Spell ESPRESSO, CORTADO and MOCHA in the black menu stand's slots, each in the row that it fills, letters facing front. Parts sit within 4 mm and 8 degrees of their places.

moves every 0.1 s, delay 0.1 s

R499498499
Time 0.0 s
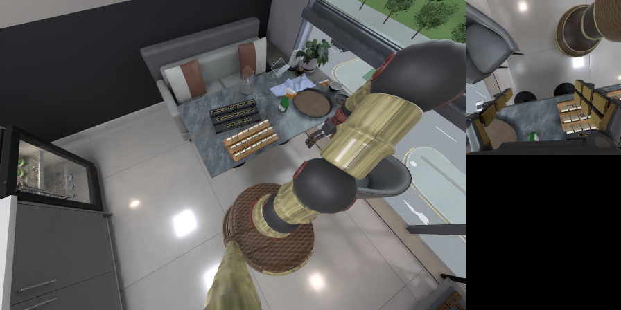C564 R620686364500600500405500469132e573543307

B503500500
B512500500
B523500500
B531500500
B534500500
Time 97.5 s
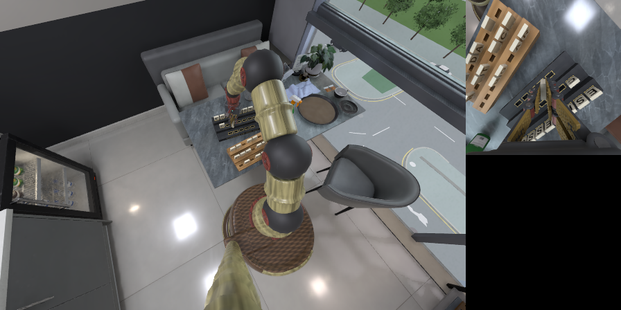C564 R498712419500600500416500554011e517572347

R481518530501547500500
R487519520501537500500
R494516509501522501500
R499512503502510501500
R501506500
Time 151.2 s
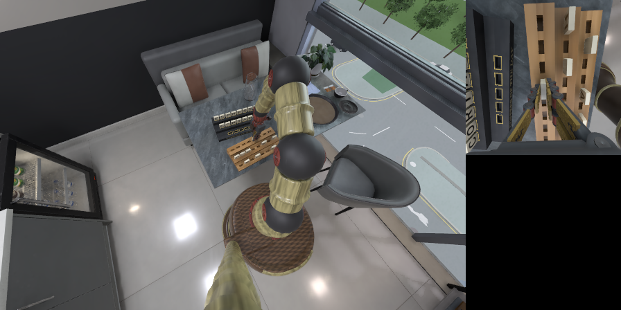C564 R538732401500600500549500413011e539573347

R499488500
R498482500501503500500
R495478501501514500500
R490480502500528500500
R483486506500541500500
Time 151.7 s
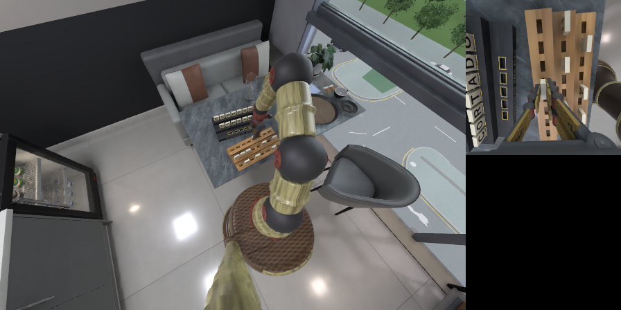C564 R537725401500600501537501407011e538568343

R477492508500550500500
R474496509500555501500
R473497510500557501500
R473498510500557500500
R473498509500556500500
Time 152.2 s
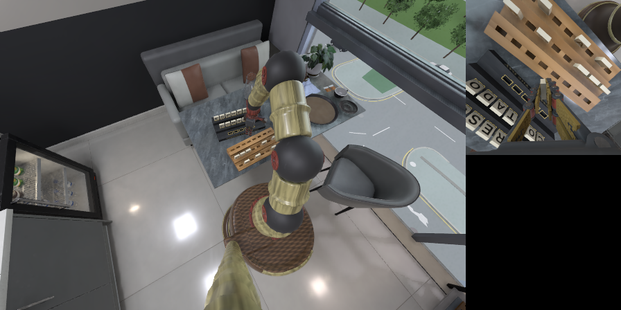C564 R525723406500600500449500414011e531569345

R473499509500556501500
R473498509501557501500
R473498510501557500500
R473498510500556500500
R473500510500556501500
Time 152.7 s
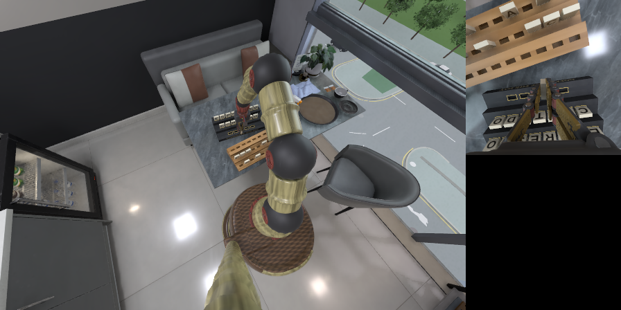C564 R511723411500600501400500497011e523572347

R474501509500556501500
R474504509500556500500
R476506509500555500500
R481509507501548500500
R488510504501537501500
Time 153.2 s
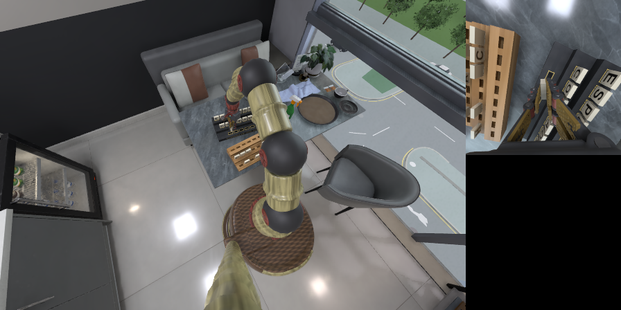C564 R497725416501600500442501581011e516578350

R494509501501522501500
R498507500
R500503500500502500500
hold
hold
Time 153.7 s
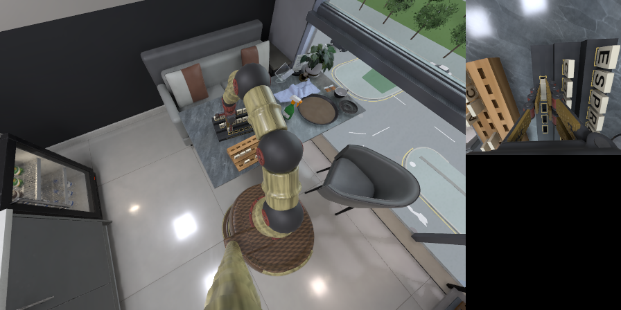C564 R495730417500600500466500594011e514581351

R501499499501500501500
hold
hold
hold
Re497503508
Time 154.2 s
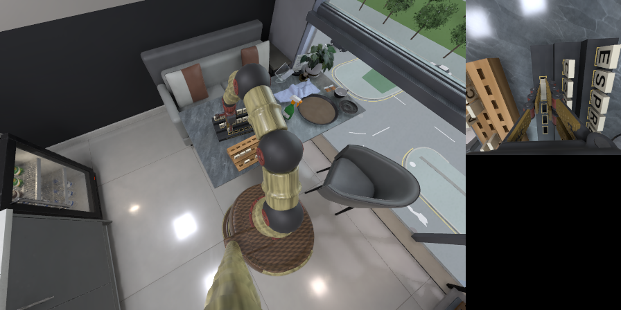C564 R495730417500600501466499594011e515581351

hold
hold
R502504499
R502510500
R502513499
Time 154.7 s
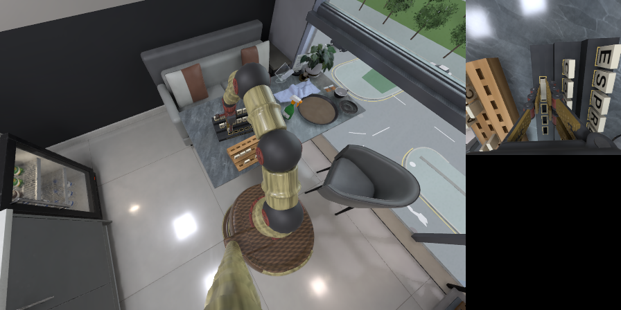C564 R495732417500600501466499594011e514582352

R501512500500500500500
R501509499
R501507499
R501505499
R501505499
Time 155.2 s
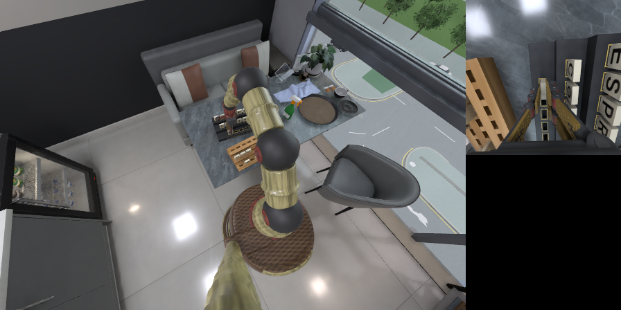C564 R495738417500600500466500594011e514586354

hold
hold
hold
hold
R501499499500500500508
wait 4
